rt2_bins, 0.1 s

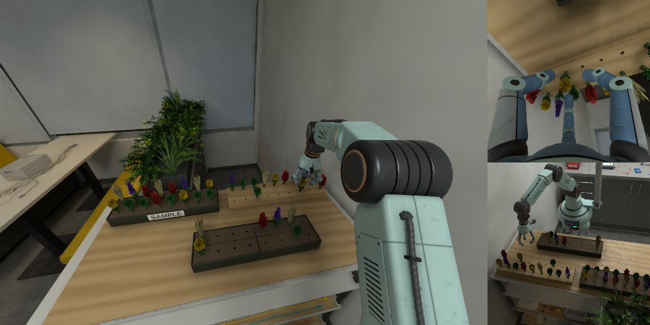R 581 -194 190, 14 -7 -99, 79 60 7, 49, tips 0 -33 146, 28 16 146, -28 16 146. Base. Camera 61 193 660, 83 -16 -54, -19 -98 0

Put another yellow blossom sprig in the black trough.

0 142 120 124 128 128 131 167 128 128 128 128 128 128 128 128 128 128 128 128
